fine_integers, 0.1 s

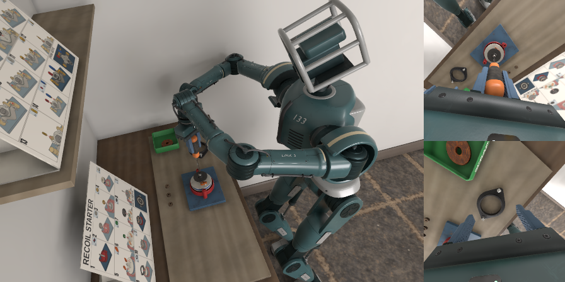R 420 -358 123, 1 -1 -100, -70 -71 0, 92. L 456 -90 257, -3 3 -100, 80 59 0, 29. Base. Camera 523 754 1030, -12 -74 -67, -97 24 -10
41962,-35844,12288,29041,-11922,123,9179,45600,-8970,25688,-14003,-27723,-200,2891,0,0,0

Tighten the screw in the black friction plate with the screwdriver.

41940,-35844,12308,29042,-11923,131,9179,45592,-8950,25954,-7051,-30249,-66,53,-6,2,0
